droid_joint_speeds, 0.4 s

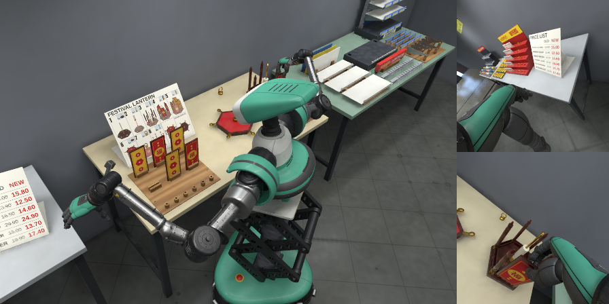R joints 140 125 -93 76 80 -74 -29, 228 -782 207, 12 -5 -99, 91 -40 13, 2, tips 16 37 124, 24 54 125, 6 54 125, -10 43 56, -22 42 51. L joints 95 87 -61 91 72 -82 28, 494 553 331, 1 0 -100, -89 -45 -1, 96, tips 15 12 123, 21 -106 124, 4 -106 125, -13 -107 122, -28 -104 102. Torso joints 220. Base. Camera -183 1017 1323, 27 -67 -69, -92 -40 3

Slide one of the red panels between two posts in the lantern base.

[0.04, -0.03, 0.00, -0.15, 0.13, -0.05, -0.21, 1.00, 0.000, 0.000, 0.000, 0.000, 0.000, 0.000, 0.000, 0.000, 0.000, 0.000, 0.000, 0.000, 0.000, 0.000, 0.000, 0.00, 0.00, 0.00, 0.00, 0.00, 0.00, 0.00, 0.00, 0.000, 0.000, 0.000, 0.000, 0.000, 0.000, 0.000, 0.000, 0.000, 0.000, 0.000, 0.000, 0.000, 0.000, 0.000, 0.000, 0.000, 0.000, 0.000]
